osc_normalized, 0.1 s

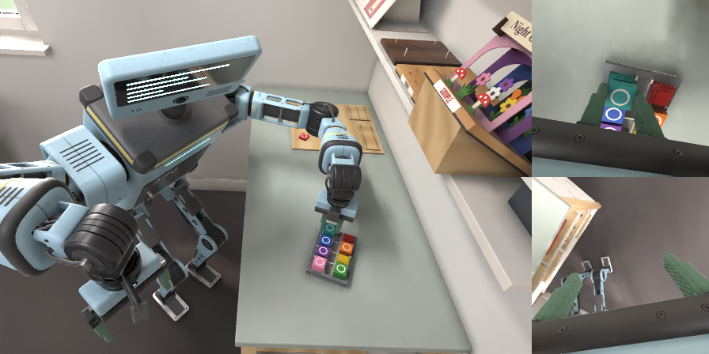R 466 -372 271, 0 0 -100, 0 -100 0, 110. L 583 175 59, 1 0 -100, 95 31 1, 33. Base. Camera 782 -451 856, -42 58 -70, 78 63 5

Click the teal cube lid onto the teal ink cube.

[0.000, 0.000, 0.000, 0.000, 0.000, 0.000, -1.00, -0.001, 0.002, -0.032, 0.000, 0.000, 0.000, 0.57, 0.000, 0.000, 0.000]
